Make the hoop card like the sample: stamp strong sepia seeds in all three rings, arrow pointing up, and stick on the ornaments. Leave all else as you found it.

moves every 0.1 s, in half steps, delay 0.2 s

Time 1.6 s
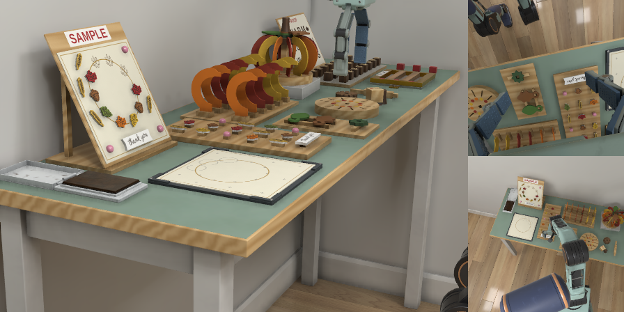C516 R559564616501600500462501407138e624434619

hold
B500501500
B500503500
B501507499
B502511499
B502514499
B502517498
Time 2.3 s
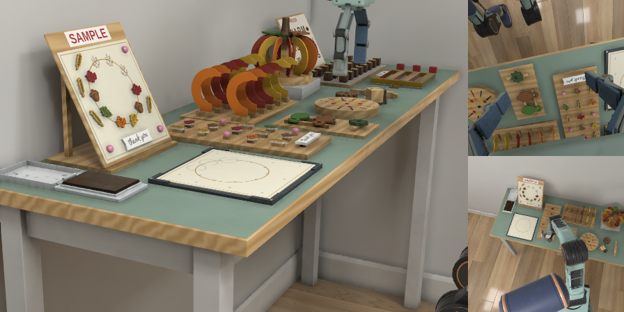C516 R559564615501600500462501408138e623434618

B503519498
B503523498
B504526498
B504528497
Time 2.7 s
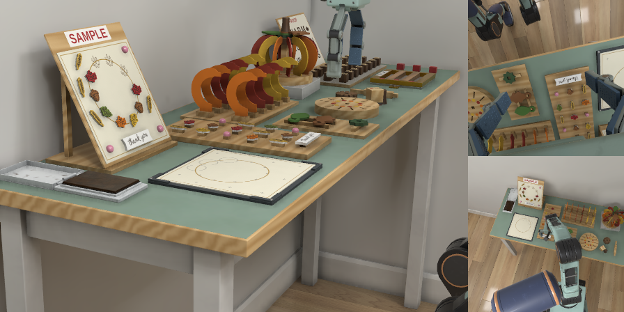C516 R555564610501600500461501408138e620434612

B504530497
B504533497
B505535497
B506536496
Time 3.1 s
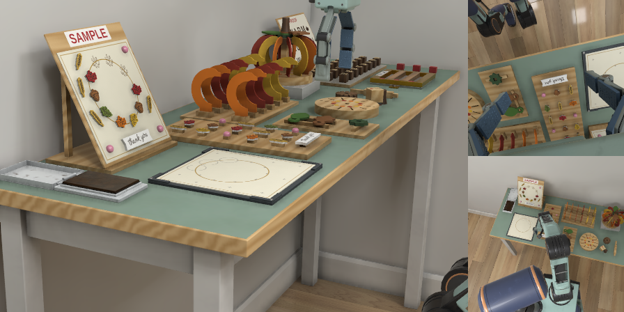C516 R549564600501600500461501408138e614434602

B506537496
B505538496
B505539496
B505539496
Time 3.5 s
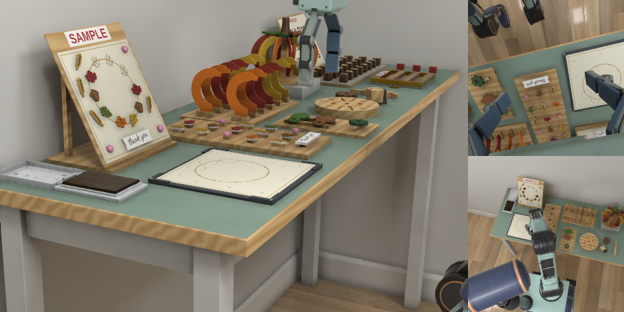C516 R540564588501600500460501408138e605434589

B506539497
B506538497
B506539496
B505538496
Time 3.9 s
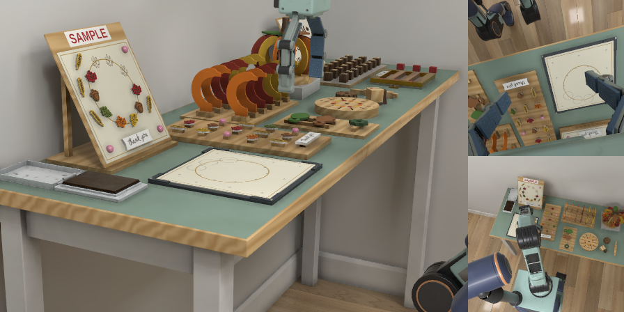C516 R531564575501600500459501409138e596434575

B505536496
B505535497
B504533497
B504532497
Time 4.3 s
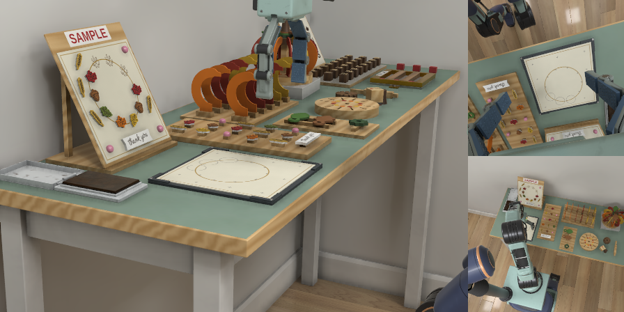C516 R522564562501600500458501409138e587434562

B504529497
B504527497
B504525498
B503521498
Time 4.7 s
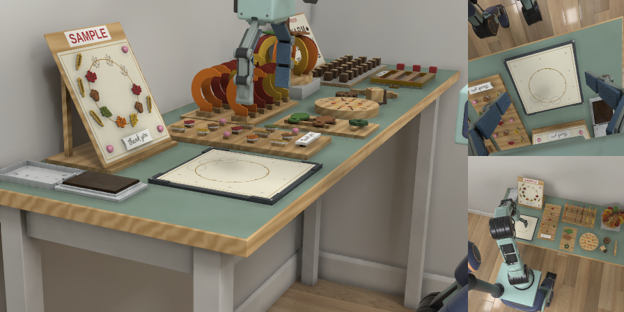C516 R515564551501600501457501410138e580434551

B502518498
B502515498
B502512499
B501509500
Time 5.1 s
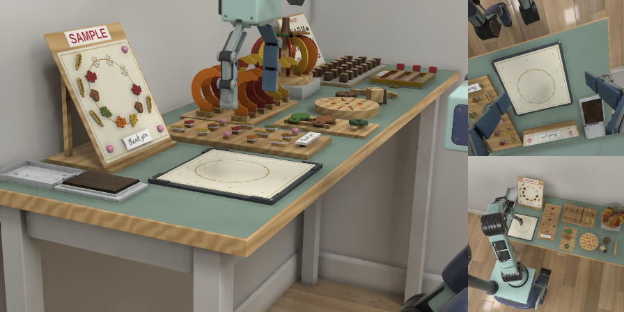C516 R510564544501600501456501410138e574434543

B501505500
hold
hold
hold
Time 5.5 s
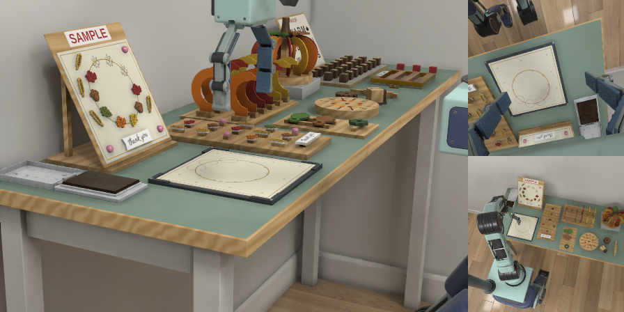C516 R507564541501600501456501410138e572434540

hold
hold
R514500527500496500460
R528502556500492500460
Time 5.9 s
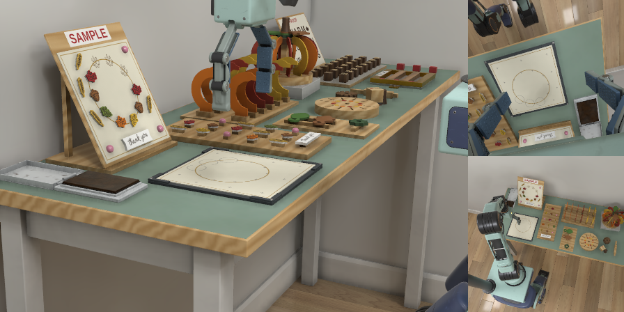C516 R507564541501600500456501410138e572434540

R545502587500490500460
R555502607500486500460
R561502617500484500460
R561504615502486499460
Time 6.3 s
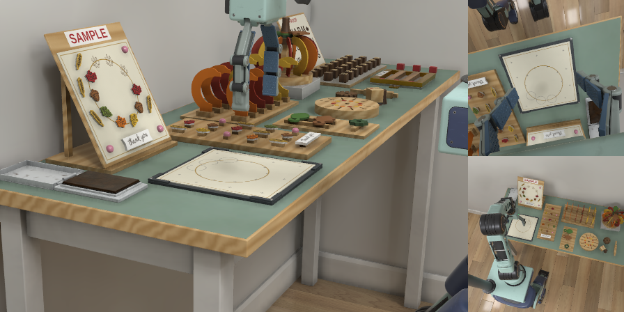C516 R514564555501600500462501407107e575433543

R559504616502486499463
R561502617502484499500
R561502617503484500500
R561504617503484500500
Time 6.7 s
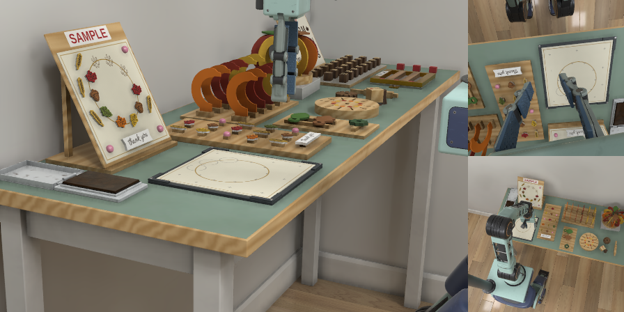C516 R527565580501600500473500404049e581432550

R561504617502484499500
R561504617502484499500
R561504617502486499500
R562504619502486499500
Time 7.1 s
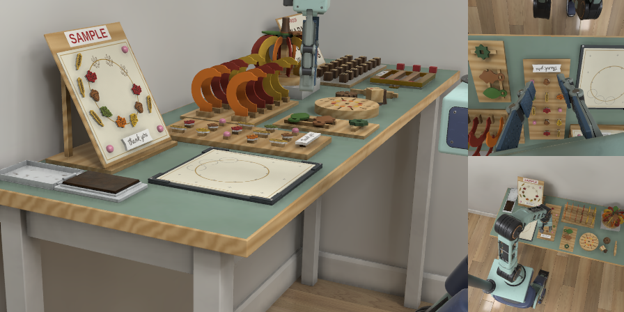C516 R539565606500600499484500401048e583433559

R559504616502484499500
R561504617503484500500
R561506617503484500500
R559506616503484500500
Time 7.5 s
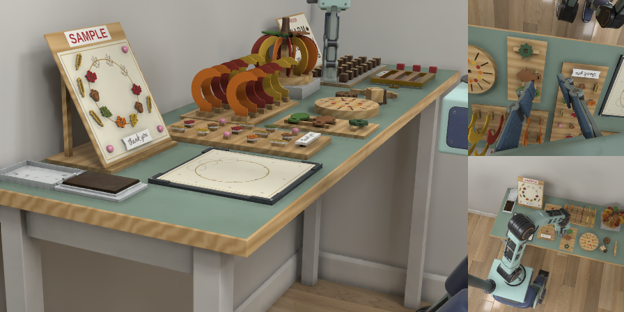C516 R552566632501600499496499400048e583437572

R561506617502484499500
R561506615502486499500
R559508616503486500500
R561508617503484500500
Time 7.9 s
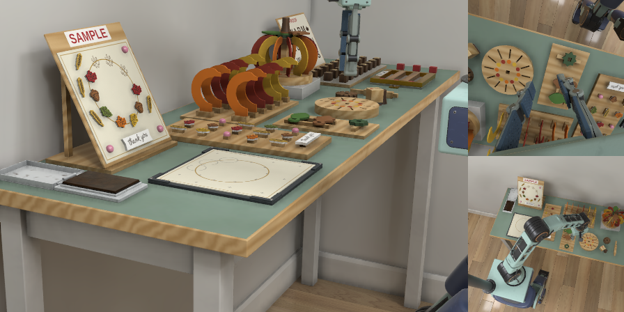C516 R565567657501600499507499400048e586445587

R562508619503484500500
R560510613503486500500
R554512605503486500500
R545514591503488500500
